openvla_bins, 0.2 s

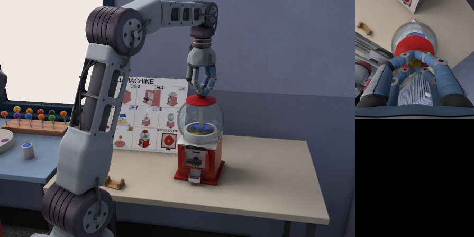R 80 -96 1201, 1 91 40, 89 -19 41, 0, tips 19 -4 145, 18 3 145, -18 4 145, -18 -3 145. Base. Camera 728, -1 -91 -41

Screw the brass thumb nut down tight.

128 128 128 130 201 161 0 128 133 124 128 122 122 128 122 122 128 134 122 128 128 128
